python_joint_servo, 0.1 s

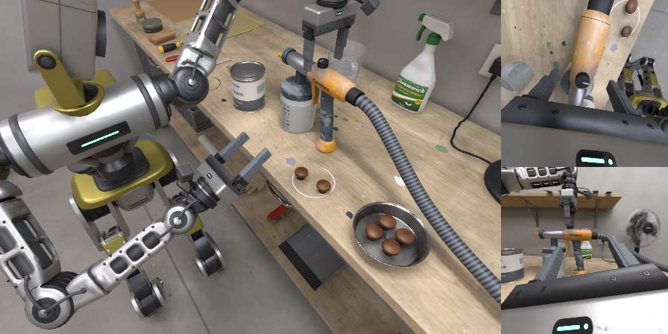R joints 45 1 -74 103 -4 7 -142, 282 257 1045, -5 91 41, 97 -5 24, 81. L joints 39 135 -27 98 -52 103 -13, 205 514 1123, 1 -1 -100, -2 -100 1, 86. Torso joints 330. Camera 654 22 1457, -58 35 -73, 56 83 -4
right.servo_j([0.785, 0.016, -1.289, 1.794, -0.071, 0.122, -2.483])
right.gripper.move(0.081)
left.servo_j([0.687, 2.349, -0.465, 1.714, -0.916, 1.800, -0.235])
left.gripper.move(0.086)
torso.move(0.330)

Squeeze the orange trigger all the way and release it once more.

right.servo_j([0.786, 0.016, -1.289, 1.794, -0.070, 0.121, -2.483])
left.servo_j([0.668, 2.403, -0.378, 1.686, -0.848, 1.876, -0.221])
